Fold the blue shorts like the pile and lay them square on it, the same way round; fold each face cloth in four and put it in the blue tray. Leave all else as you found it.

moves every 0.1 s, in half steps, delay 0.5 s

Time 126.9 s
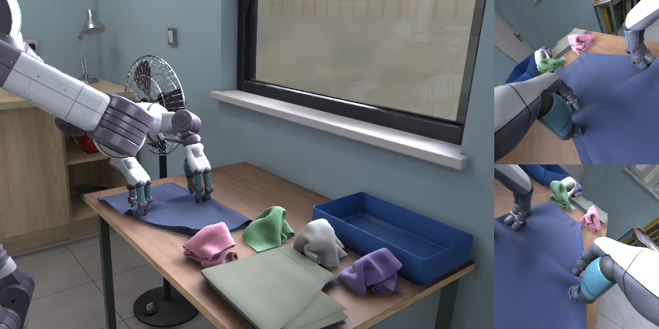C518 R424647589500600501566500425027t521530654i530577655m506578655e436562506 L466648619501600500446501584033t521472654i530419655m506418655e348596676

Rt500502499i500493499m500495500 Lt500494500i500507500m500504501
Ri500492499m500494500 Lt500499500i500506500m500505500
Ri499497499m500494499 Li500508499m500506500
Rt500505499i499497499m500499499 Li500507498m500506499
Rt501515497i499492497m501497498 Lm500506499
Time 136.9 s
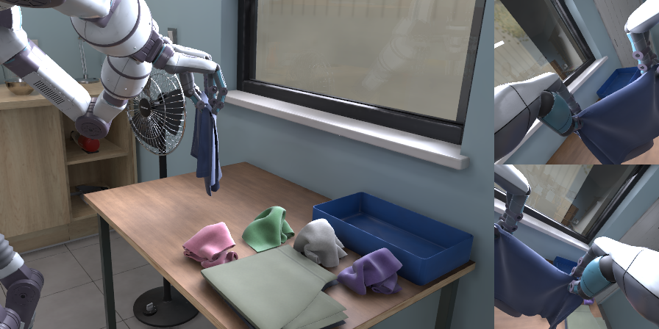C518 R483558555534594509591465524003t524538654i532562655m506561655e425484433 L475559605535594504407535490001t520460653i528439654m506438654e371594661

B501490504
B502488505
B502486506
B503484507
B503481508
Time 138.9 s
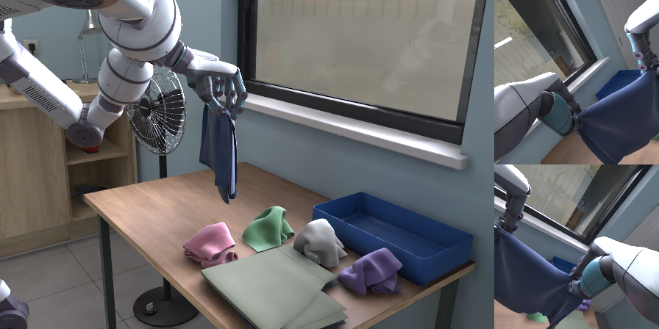C518 R496558539532594512588465533003t525538654i532562655m506560655e452484411 L482559588534594507409535479001t520460653i528439654m506438654e373594632

B507459518
B507458518
B507458518
B507459518
B506459518
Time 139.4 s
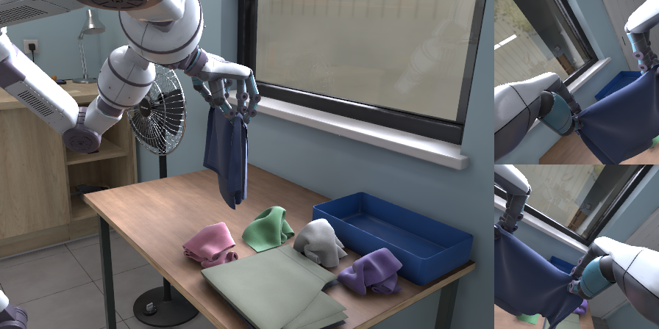C518 R504558530532594514585465539003t525538654i532562655m506560655e467484401 L487559579534594509410535474001t520460653i528439654m506438654e375594617

B506459517
B507459517
B507460517
B506460517
B506461517
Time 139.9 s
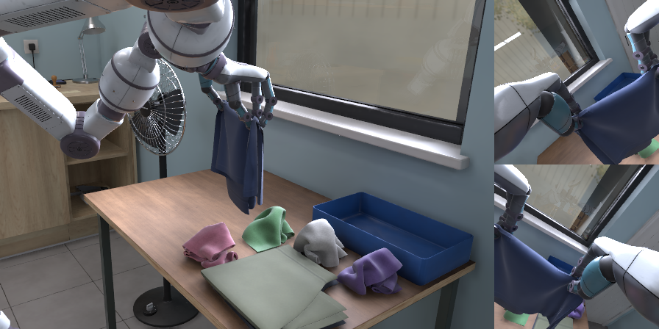C518 R513558522531594516583465544003t525538654i532562655m506560654e485484391 L493559570533594512412535468001t519460653i528439654m506438654e379594600

B506462516
B506464516
B506465515
B506466514
B505468514
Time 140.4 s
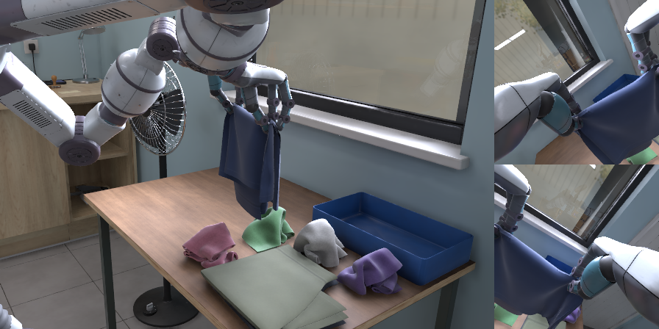C518 R523558515529594518580465549003t525538654i532562655m506560654e503484382 L500559561532594514414535463001t519460653i528439654m506438654e384594584

B505470513
B504471512
B504473511
B504475511
B504477510
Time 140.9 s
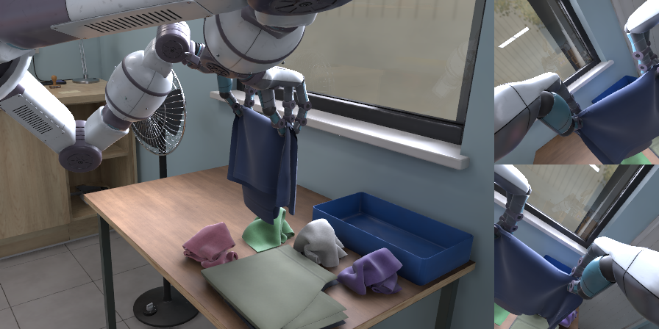C518 R531558509528594520577465554002t525538654i532562655m506560654e519484375 L506559554531594515416535458001t519460653i528439654m506438654e389594570

B503479509
B503481508
B503483507
B502486506
B501488505
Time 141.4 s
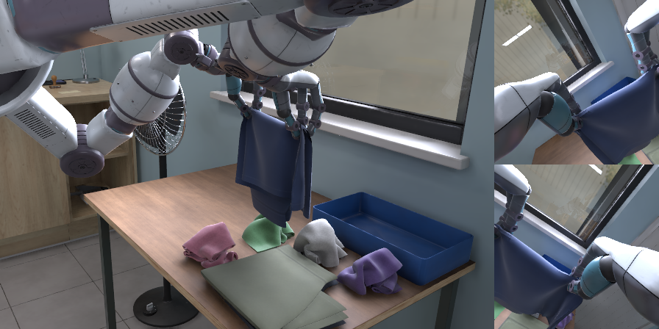C518 R538558504528594521574465557002t525538654i532562655m506560654e532484370 L511559548530594517418535454001t519460653i528439654m506438654e393594559

B501490504
B501493503
B501496502
hold
hold
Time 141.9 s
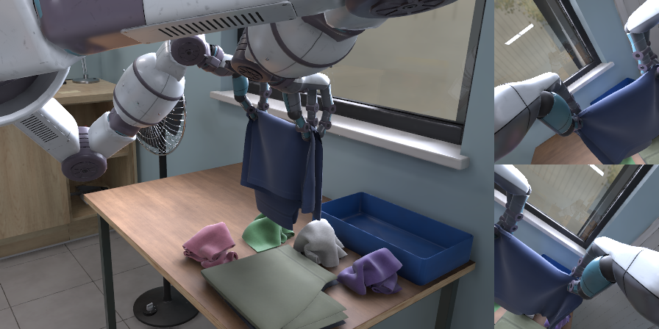C518 R543558502527594522573465559002t525538654i532562655m506560654e541484367 L514559544530594518420535452001t519460653i528439654m506438654e397594552

hold
hold
hold
hold
hold
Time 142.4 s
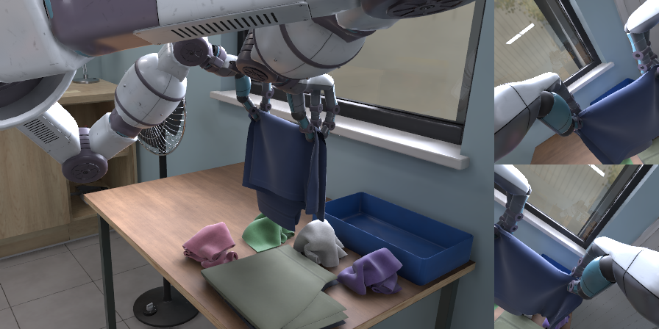C518 R545558501527594522572465560002t525538654i532562655m506560654e544484366 L516559543530594518420535451001t519460653i528439654m506438654e398594550

hold
hold
hold
hold
hold
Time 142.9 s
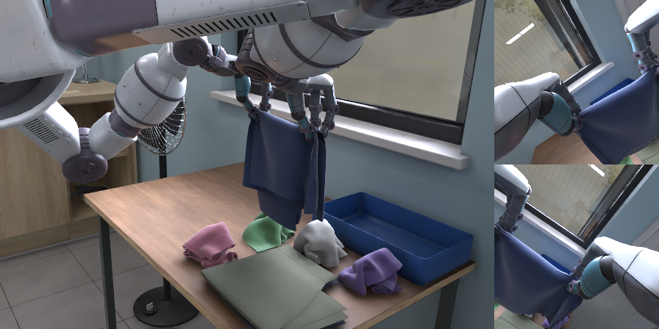C518 R544558501527594522572465560002t525538654i532562655m506560654e544484366 L515559543530594518420535451001t519460653i528439654m506438654e398594550

hold
hold
hold
R507500496 L507500496
R516500491 L514500492
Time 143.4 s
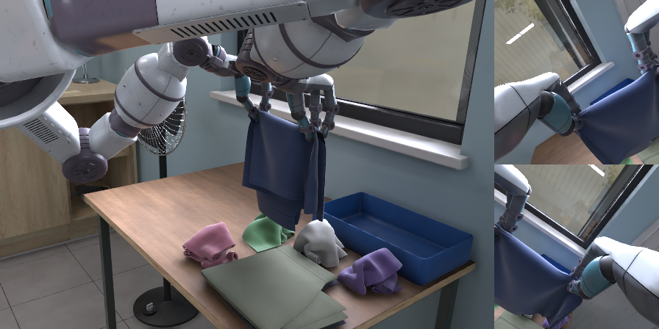C518 R544558501527594522572465560002t525538654i532562655m506560654e544484366 L515559544530594518420535451001t519460653i528439654m506438654e398594550

R524500486 L523498487
R529500481 L528498484
R534500479 L533500481
R537502479e492500470 L536502482
R539502480 L537500484
R541502479500502500500 L537502484
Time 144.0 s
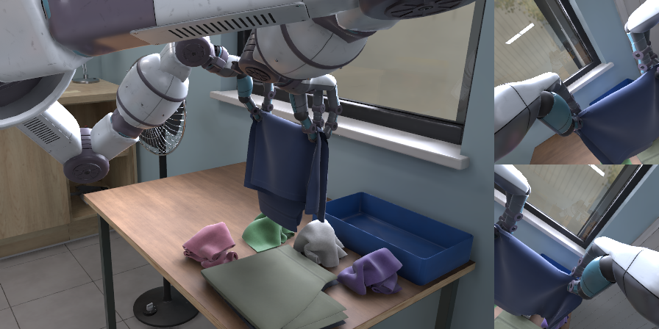C518 R546558500527594522572465560002t525538654i532562655m506560654e543484365 L517559543530594518420535451001t519460653i528439654m506438654e399594550

R540506477 L538504483
R541504479 L538504483
R542504481 L538504483
R540508482e494502478 L538506485
R540512482e495502482 L537508488500502500500
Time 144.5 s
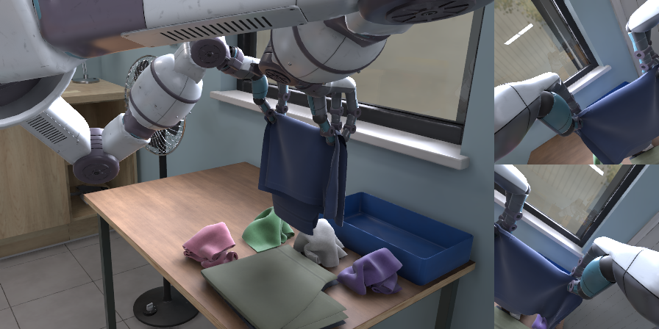C518 R556559495527594522572465560002t525538654i532562655m506560654e542485357 L527559538530594518420535451001t519460653i528439654m506438654e407593546

R538512485 L537512488
R536518486 L535518489
R534526487 L532526491
R531534489 L527532494e505504493
R526536492 L523534496e499506494
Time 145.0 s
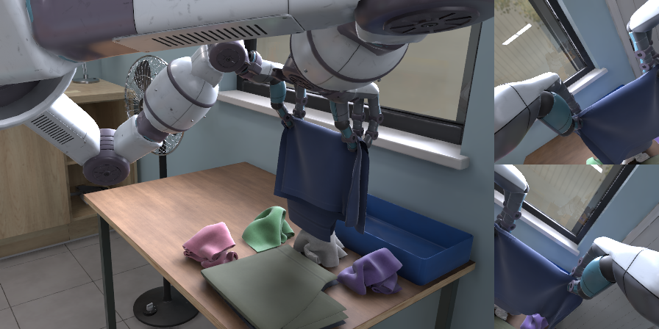C518 R567561490527594522573466559002t526538654i532562655m506560654e540487351 L537561534529594518420534451001t519460653i528439654m506438654e415592542

R514540492 L512540498e489512493
R505542493 L502542495501500497500
R496540489501500497500 L491540492
R487540485502500496500e500524491 L484540488502500496500
R481538483502500496500e499522489 L481538488
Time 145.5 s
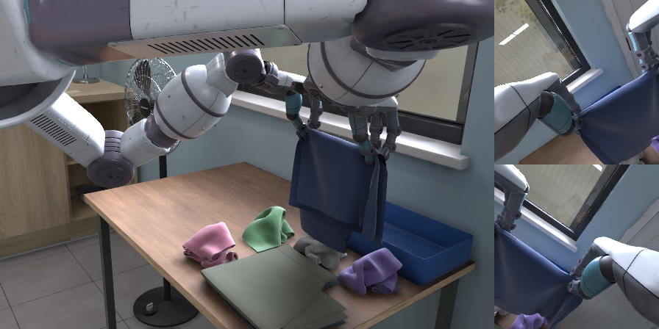C518 R575567488527594522573466559002t526538654i532562655m506560654e540490349 L546567531529594518419534452001t519460653i528439654m506438654e420592539

R480540481502500496500e498524488 L479540487502500496500
R479536484502500496500 L477538488
R479538484502500496500 L476540486502500496500
R479538484502500496500 L476538486502500496500
R477538483502500496500 L474536487502498496500
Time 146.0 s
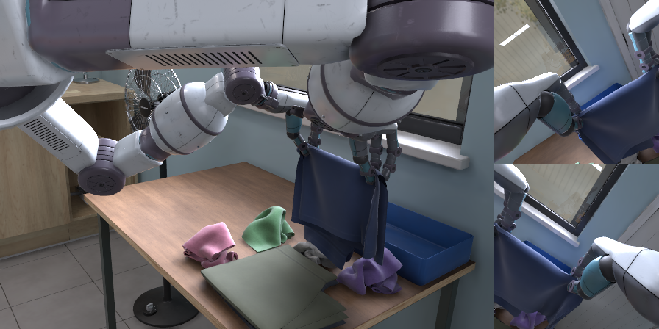C518 R575578485528593523572464559002t526538654i532562655m506560654e540496348 L546578528531593519420536452001t519460653i528439654m506438654e415597536

R474534483502500496500 L474534487502498496500e459518496
R473534481502500496500 L473536485502500496500
R476534482504500495500e496520489 L472536484502500496500
R475536480 L472536484502500496500
R475534480502500496500 L472534484502500496500
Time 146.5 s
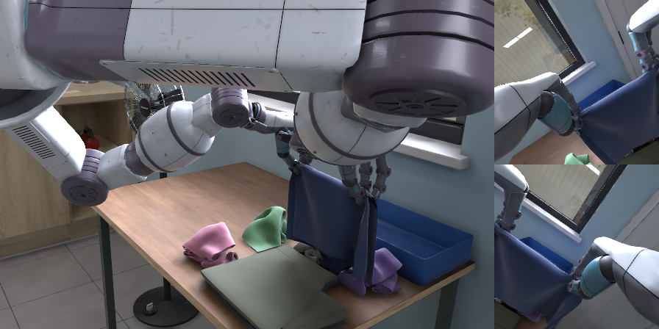C518 R570587481531592525571460558002t526538654i532562655m506560654e540503345 L540588524534592520421540453001t519460653i528439654m506438654e405603533

R472532479502500496500 L471532482502500496500
R472532479504500495500 L469532481502500496500
R472530479 L470530483502500496500
R472530479502500496500e495518491 L470530483502500496500
R472528479502500496500e495516491 L470530483502500496500
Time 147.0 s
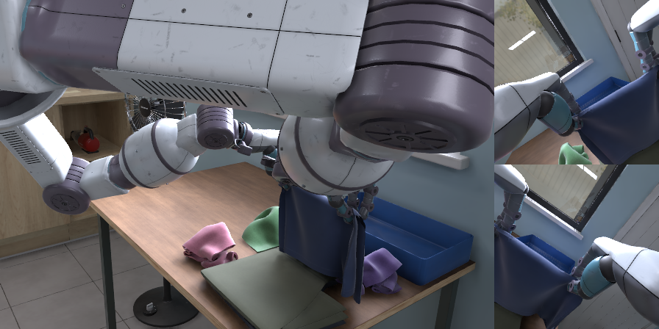C518 R563596477534590527570457557002t526538654i532562655m506560654e539509343 L534597520537590522423544453001t519460653i528439654m506438654e395608531

R472528479502500496500e495518491 L471528482502500496500
R475524480502500496500e494516490 L474524483502500496500
R479518484 L477518488
R485512490501500497500 L482512492502500499500
R492510493
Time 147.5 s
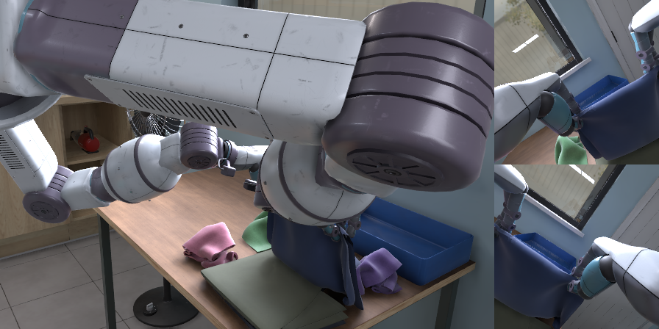C518 R556604472537588530568453556002t526538654i532562655m506560654e537515340 L527604515541588524425547454001t519460653i528439654m506438654e385613527

L496504500
hold
R500500500
hold
hold
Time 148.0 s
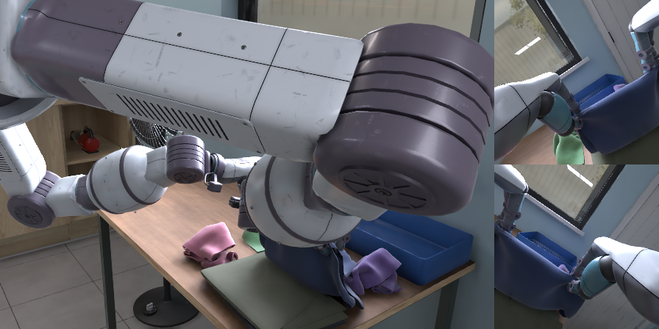C518 R551609468539587531567450555002t526538654i532562655m506560654e536519338 L522610511542587526425550455001t519460653i528439654m506438654e377615524

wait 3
R495502496502500499500 L492502498501500497500
R489508493 L487508494e482502501
R481514488503500498500 L481514490501500497500e476504498
R476516486502500496500e490522487 L477516488502498496500e471504493
R471518482502500496500e485532481 L472520484502498496500e464506488
R470520480502500496500 L469520481502500496500
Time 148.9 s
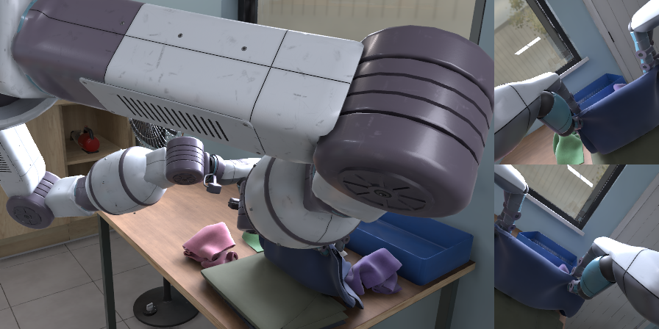C518 R551610468539587531567450555002t526538654i532562655m506560654e536519338 L522610511543587526426550455001t519460653i528439654m506438654e376615524

R470522480504498495500 L468524479502500496500
R470522480504498495500 L469522481504500495500
R470524480504500495500 L470522480504500495500
R469524478 L470522480502500496500
R469524478502500496500 L470522480502500496500e464504488
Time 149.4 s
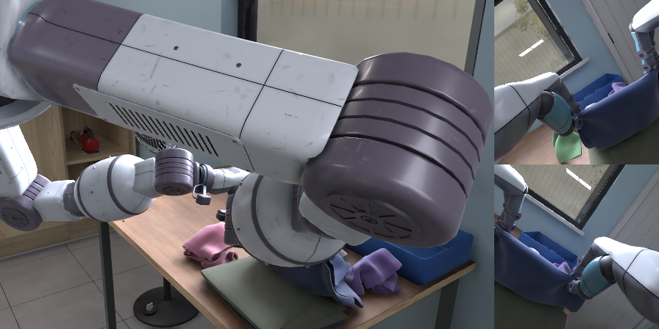C518 R545613464541585533566448553002t525538654i532562655m506560654e534524335 L516614508545585527428553456001t519460653i528439654m506438654e370616522

R472522479504500495500e497516499 L470522480502500495500e464502488
R470522480504500495500 L470522480503500494500e463502487
R470520480504500495500 L470522480503500494500e462500485
R469522478504500495500e486526487 L470522480504500495500e463500484
R471522477504500495500e480532481 L471522477504500495500e465500483
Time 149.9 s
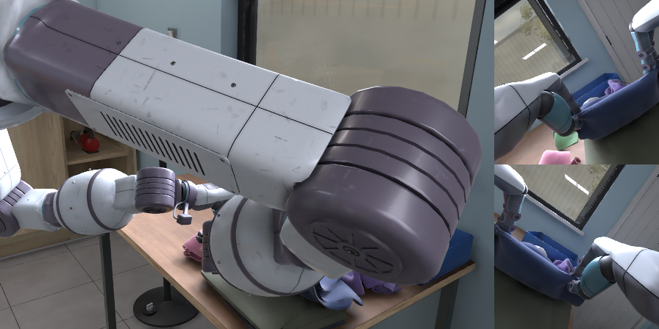C518 R538619459544583536564444552002t525539654i532562655m506560654e531530333 L508620502548583529429556457001t519460653i528439654m506438654e359618518

R472522475503500494500e482530485 L471522477503500494500
R471522477503500494500 L472522479503500494500
R473524481504500495500 L471526482502500496500
R474526483504500495500 L474526483502500496500
R478526482 L477526483502500496500
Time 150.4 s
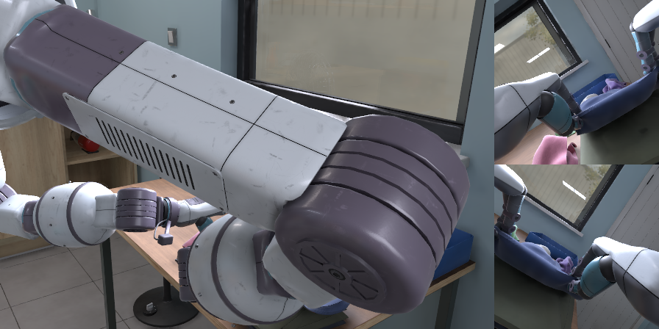C518 R530625454547579539562439550002t525539654i532562655m506560654e530535332 L501625497552579532432561459001t519460653i528439654m505438655e350618514

R479526484502498496500 L480524486502500496500
R484520488 L484522488502498496500
R488516491502500499500 L489516493e490498499
R495508496 L494508497e496498505
hold
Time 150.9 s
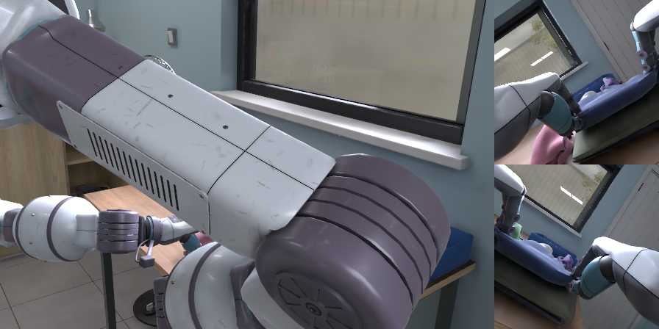C518 R523631449551576541559435547002t525539654i532562655m506560654e526542330 L494631492556576534435565461001t519460653i528439654m505438655e341618510

L500502500
hold
hold
R499500498 L497500499
R496502498501500497500 L495502498501502497500
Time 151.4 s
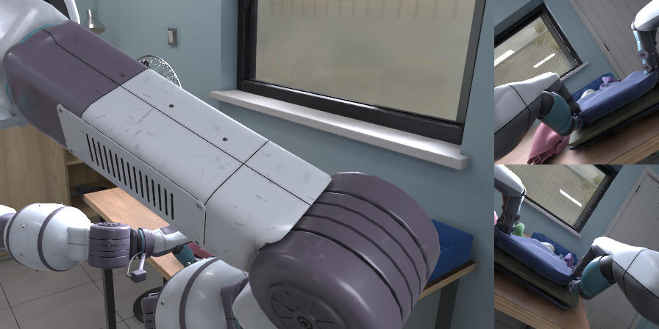C518 R520635447552574543558433547002t525539654i532562655m506560654e525546331 L491635490557574535437567461001t519460653i528439654m505438655e337618508

R491506496 L494506497
R489508497501500497500e501510511 L491508496502500496500
R491506496502500496500e502510512 L491506496502500496500
R494506497502500496500 L493508495
L496504498
hold
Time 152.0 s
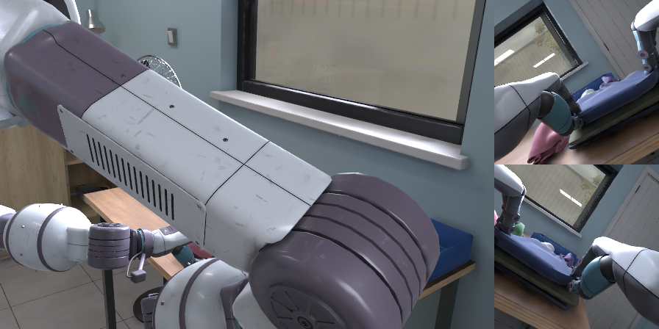C518 R520635447552574543557433546002t525539654i532562655m506560654e525547331 L491636490558574535437568462001t519460653i528439654m505438655e336618508

hold
hold
Rt500533488i496481491 Lt505471490i500519492m501509495
Rt498523493i498495498m500500498 Lt504480494i501508496m501501497
Rt497507497i498509500m499513500 Lt502495499i500492500m500489500
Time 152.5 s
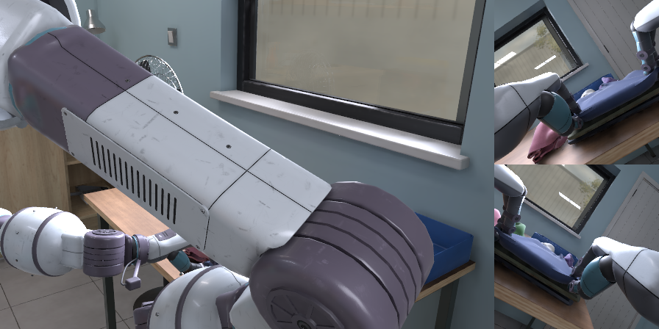C518 R518637446554572544556431545002t525539654i532562655m506560654e525549333 L489637489559572536438569463001t519460653i528438654m505438655e334617508

Rt496497499i498513500m500514500 Lt501503500i499483501m500488500
Rt497494500i498515500m500515500 Lt501505500i500482500m500485500
R500500500t498493500i498511498m500511499 Lt500507501i500486499
Rt499497500i499504499m500504500 Lt500503500i500495499m500495500
Rt499500500i500499499 Li500501500m500500501
Rt500501500 Lt500499500
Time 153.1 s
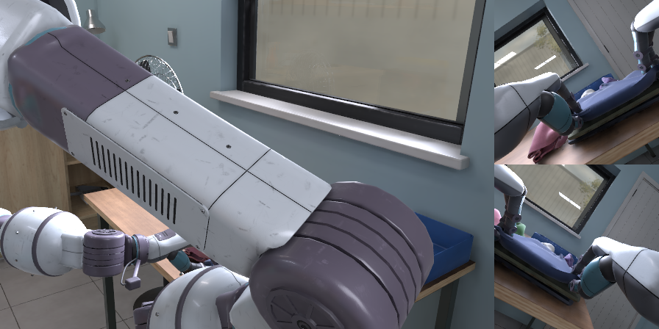C518 R518637446554572544556431545007t523542653i531570656m506569654e525549333 L489637489559572536438569463005t521458653i530434655m506431654e334617508

Ri500499500m500499500 Lm500501500
hold
hold
hold
hold
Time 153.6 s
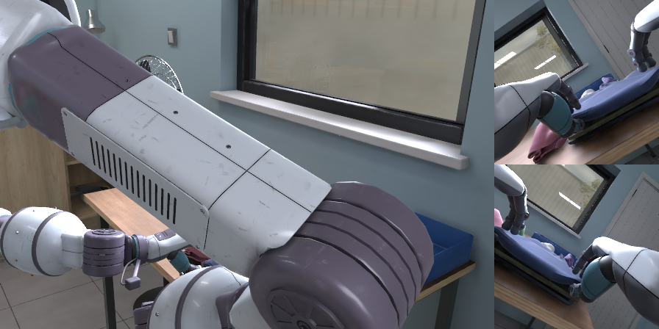C518 R518637446554572544556431545024t521536653i530580654m506580654e525549333 L489637489559572536438569463024t521464653i530420655m506420655e334617508

R494500497 L496500498
R489500493 L490500494
R484500488 L482500489
R479500484e486508483 L479500484
R476498482e477512476 L476500482
R473496481e481508479 L475498480
R475494480 L473494481
R477492481 L474492483
R479488484 L476490486
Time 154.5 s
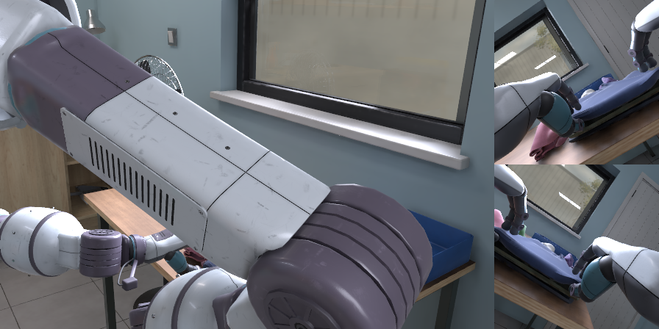C518 R516637444554572544556431545023t521536653i530580654m506580654e525549332 L487637488559572536438569463022t521463653i530421655m506421654e332617507

R482488485 L480488489502500499500
R486490487 L483488491
R490492490 L488492495
L495496498
R499498498
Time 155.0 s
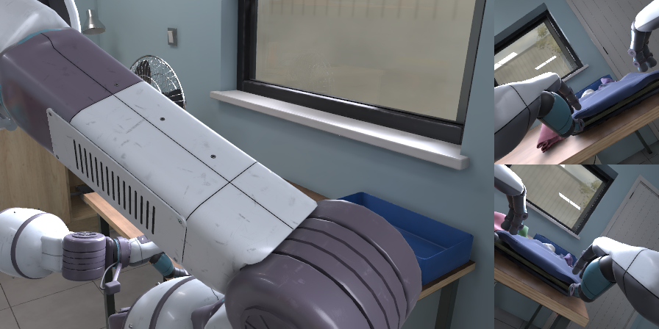C518 R510636439554572544556431545023t521536653i530580654m506580654e521550327 L480636483559572535438569463022t521463653i530421655m506421654e327616505

hold
hold
R510490510497498502500t500498500i500502500m500503500
R520478523494494506500t500494500i500506500m500506500
R531466535490490510500t500493500i500507500m500507500e513452490
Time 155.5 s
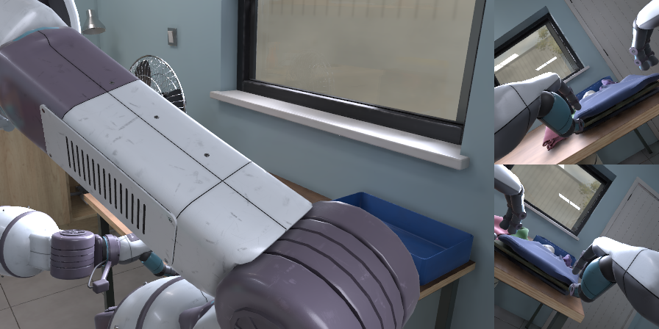C518 R506633436554572544556431545023t521536653i530580654m506580654e519549324 L476634481560572536439570463022t521463653i530421655m506421654e324615504

R538462543487488514500
R547460554484484516500 L500500500
R549464562483480519500
R547478563480478518500e521450509
R546492561479478516500e527458524 Le502498508
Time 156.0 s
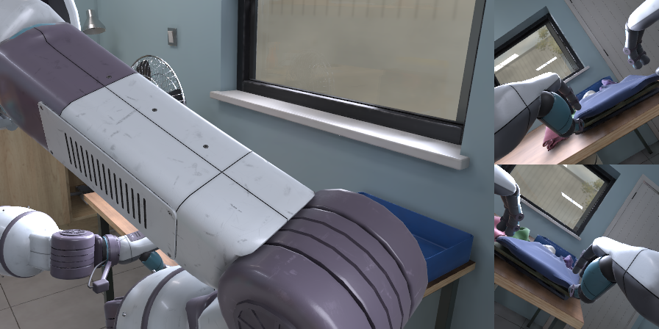C518 R509631439551575543556433549031t521532653i530584654m506584654e520546323 L476634481560572536439570463022t521463653i530421655m506421654e324615504

R543498560478478515500e530466533
R542500561478478515500e534468543
R537504562478478515500e538468554
R538504559477478513500e541462564
R535508558477478513500e543456577
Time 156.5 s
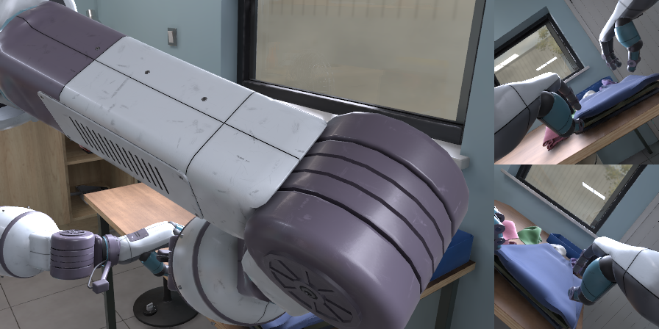C518 R520623454533587536555451568038t521529653i530587654m506587654e524533322 L476634480560572536439570463022t521463653i530421655m506421654e324615504

R536510560477478513500
R541508560477478513500e542450591
R542512557476480514500e538454596
R542514554476480514500e534450605
R545512555476480511500e529442617
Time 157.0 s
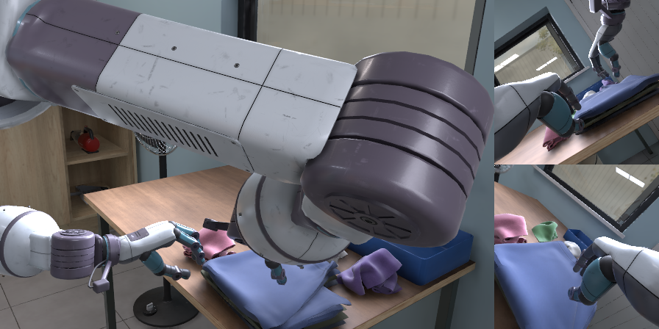C518 R530625469516596522544473586038t521529653i530587654m506587654e534524335 L476634481560572536439570463022t521463653i530421655m506421654e324615505

R545518550475482509500e523446622
R540522546476484507500e516456617
R532520537481488504500e508472595
R525516525486492503500e502488568
R513508511492496502500
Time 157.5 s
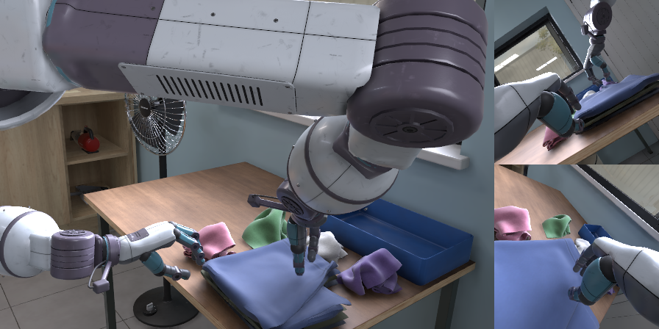C518 R540628483502600503528496596038t521529653i530587654m506587654e544512360 L477634481560572536439570463022t521463653i530421655m506421654e324615505

R504504502
hold
hold
hold
hold
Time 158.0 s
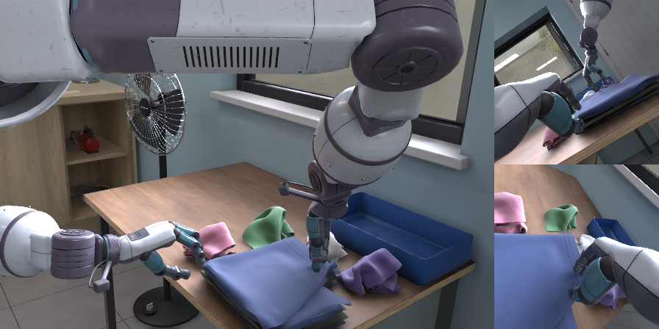C518 R549633493498599486516514598038t521529653i530587654m506587654e548502386 L476634481560572536439570463022t521463653i530421655m506421654e324615505

R498500501
hold
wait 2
R500502500
R501504497e500514488
R502506495e501520481
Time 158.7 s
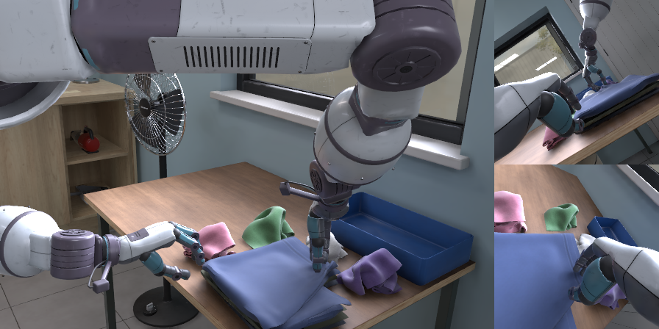C518 R549633493498599486516514598038t521529653i530587654m506587654e548502388 L476634481560572536439570463022t521463653i530421655m506421654e324615505

R503508494e500522479
R505506493e499520482
R505506493502498499500e499518482
R505508493e499516482
R507506492e499516482
R507502492e499512482
R506502490e499512482
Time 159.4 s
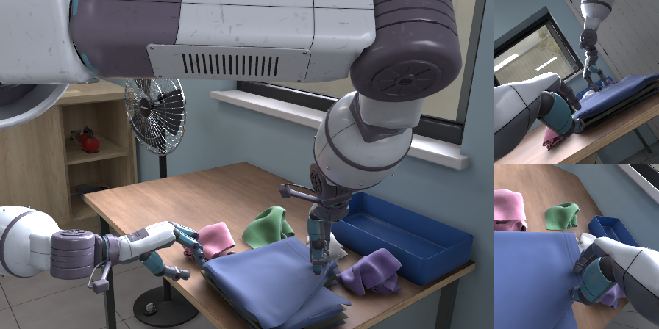C518 R549635492498599486516515598038t521529653i530587654m506587654e548506385 L476634481560572536439570463022t521463653i530421655m506421654e324615505

R506500490e498512480
R507500489e498512480
R507502489e497512483
R507502492e497512483
R509498492e497510483
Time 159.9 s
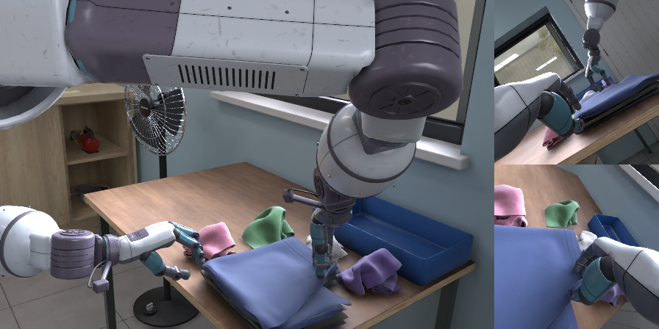C518 R550636490498599486515514598038t521529653i530587654m506587654e548510381 L476634481560572536439570463022t521463653i530421655m506421654e324615505

R507502489e497512483
R507500489e497512483
R507500492e497512483
R507500492e497512483
R506502490e497510486
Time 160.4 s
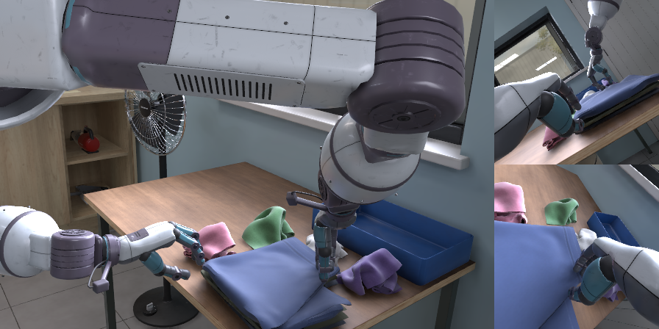C518 R552636487498599487515514598038t521529653i530587654m506587654e547513376 L476634481560572536439570463022t521463653i530421655m506421654e324615505

R507504492
R506508494
R504512495
R501510497
R501510497
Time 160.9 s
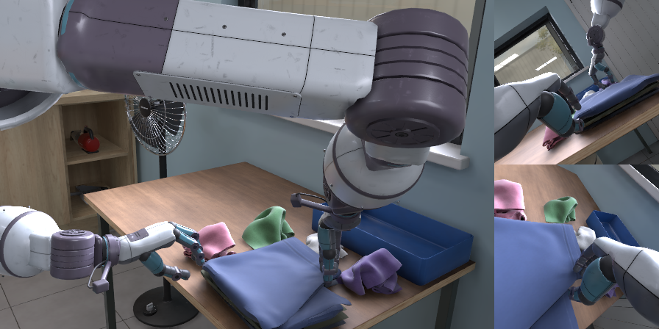C518 R554636485498599486515514598038t521529653i530587654m506587654e546516371 L476634481560572536438570463022t521463653i530421655m506421654e324615505

R500500500
Ri500500501
hold
hold
hold
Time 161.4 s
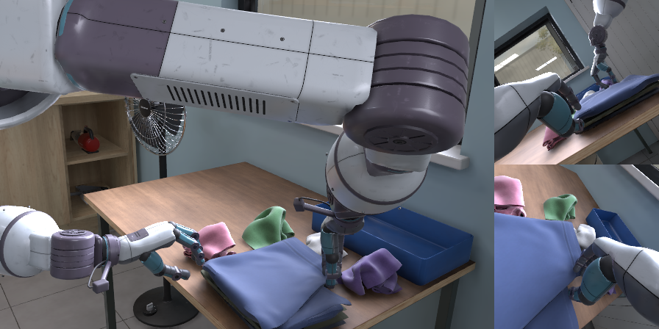C518 R555638484498599487515513598038t521529653i530587654m506587654e546517370 L476634481560572536439570463022t521463653i530421655m506421654e324615505

hold
R499486498501500502500t501502500i500498500m500498500
R498470501503500501500t501503500i500496499m500499500
R493454508507502501500t500501500i500499499m500499500
R483452519509502500500t500501500i500498500
R466462538509502500500i500501500m500499500
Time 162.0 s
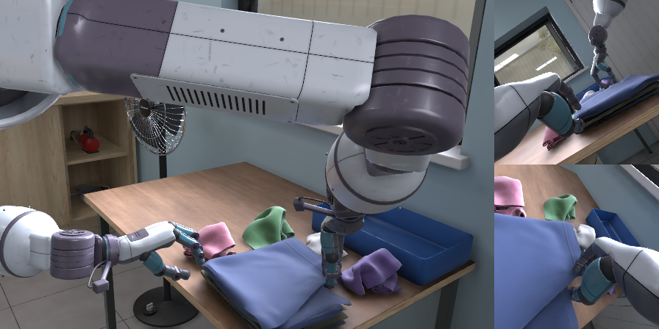C518 R555637484498599487515513598038t521529653i530587655m506587654e546517370 L476634481560572536439570463022t521463653i530421655m506421654e324615505

R451478555508502498500e505506525
R444490564506502499500i500501500e506514538
R446492567506502499500e505520541
R447494565504502500500
R444498564504502500500
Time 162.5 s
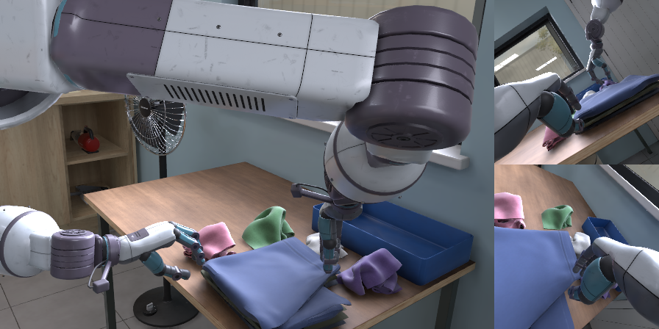C518 R553628486498600492516508598034t521531653i530584654m506586654e545515366 L476634481560572536439570463022t521463653i530421655m506421654e324615505

R445498566506502499500
R449500568e498528554
R453504571e497522564
R456506573502500499500e496522569
R458514572e495526572
